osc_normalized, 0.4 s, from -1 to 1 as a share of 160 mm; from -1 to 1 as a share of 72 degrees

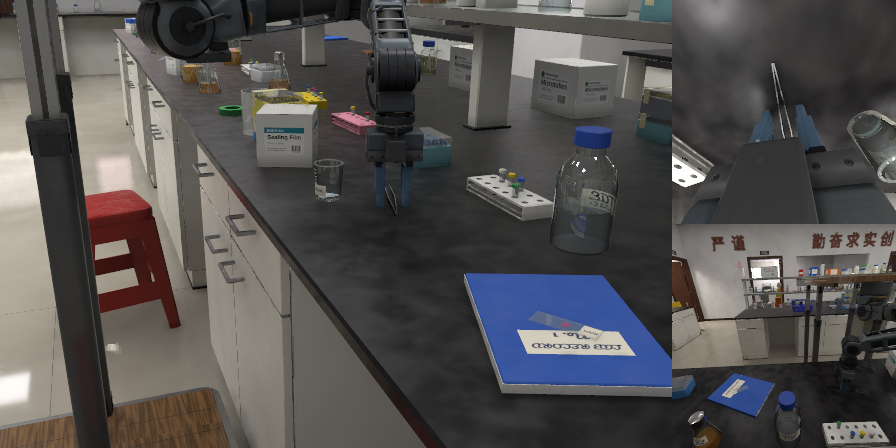R 625 -277 12, 0 -1 -100, -95 32 -1, 34. Camera 142 -1304 375, 32 88 -34, 94 -34 0

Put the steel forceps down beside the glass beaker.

[0.002, -0.005, 0.155, 0.000, 0.000, 0.000, -0.57]
